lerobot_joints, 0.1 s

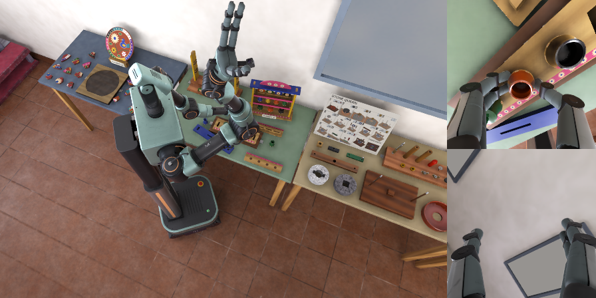R joints 103 -10 102 -35 -41 -76, 320 -260 2088, 22 -31 93, 15 95 28, 126, tips 0 -75 146, 12 74 147, -12 74 147. L joints 18 -1 51 -2 -70 96, 485 228 804, -1 1 -100, 10 -100 -1, 36, tips 0 27 145, 12 -26 147, -12 -26 146. Torso joints 923. Base. Camera 154 -727 2553, 10 43 -90, 96 -29 -3
{"right_j1.pos": 103.4, "right_j2.pos": -10.0, "right_j3.pos": 101.8, "right_j4.pos": -35.1, "right_j5.pos": -40.8, "right_j6.pos": -76.3, "right_grip.pos": 100, "right_thumb_x.pos": 0.0, "right_thumb_y.pos": -74.9, "right_thumb_z.pos": 145.6, "right_index_x.pos": 11.5, "right_index_y.pos": 73.6, "right_index_z.pos": 146.7, "right_middle_x.pos": -11.5, "right_middle_y.pos": 73.6, "right_middle_z.pos": 146.7, "left_j1.pos": 18.5, "left_j2.pos": -1.2, "left_j3.pos": 51.1, "left_j4.pos": -1.6, "left_j5.pos": -70.0, "left_j6.pos": 96.5, "left_grip.pos": 29, "left_thumb_x.pos": 0.0, "left_thumb_y.pos": 27.5, "left_thumb_z.pos": 145.3, "left_index_x.pos": 11.5, "left_index_y.pos": -25.6, "left_index_z.pos": 146.5, "left_middle_x.pos": -11.5, "left_middle_y.pos": -26.0, "left_middle_z.pos": 146.4, "t1.pos": 922.5, "forward.pos": 0.0, "left.pos": 0.0, "turn_left.pos": 0.0}

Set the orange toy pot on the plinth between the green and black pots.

{"right_j1.pos": 103.4, "right_j2.pos": -10.0, "right_j3.pos": 101.8, "right_j4.pos": -35.1, "right_j5.pos": -40.8, "right_j6.pos": -76.2, "right_grip.pos": 100, "right_thumb_x.pos": 0.0, "right_thumb_y.pos": -74.9, "right_thumb_z.pos": 145.6, "right_index_x.pos": 11.5, "right_index_y.pos": 73.6, "right_index_z.pos": 146.8, "right_middle_x.pos": -11.5, "right_middle_y.pos": 73.6, "right_middle_z.pos": 146.8, "left_j1.pos": 18.1, "left_j2.pos": -1.2, "left_j3.pos": 52.4, "left_j4.pos": -1.6, "left_j5.pos": -70.9, "left_j6.pos": 96.5, "left_grip.pos": 32, "left_thumb_x.pos": 0.0, "left_thumb_y.pos": 30.0, "left_thumb_z.pos": 145.3, "left_index_x.pos": 11.5, "left_index_y.pos": -28.1, "left_index_z.pos": 146.6, "left_middle_x.pos": -11.5, "left_middle_y.pos": -28.5, "left_middle_z.pos": 146.4, "t1.pos": 922.4, "forward.pos": -0.1, "left.pos": 0.0, "turn_left.pos": 0.0}
